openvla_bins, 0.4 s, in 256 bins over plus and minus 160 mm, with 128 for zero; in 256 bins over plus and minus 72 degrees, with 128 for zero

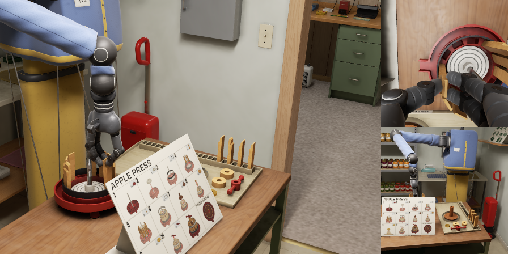R -271 104 1751, -3 90 44, -88 -23 41, 3, tips 0 -13 176, 15 12 178, -15 13 177. Camera 948, 5 -93 -37

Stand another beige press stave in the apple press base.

129 131 133 124 127 129 0 128 128 128 128 128 128 128 128 128
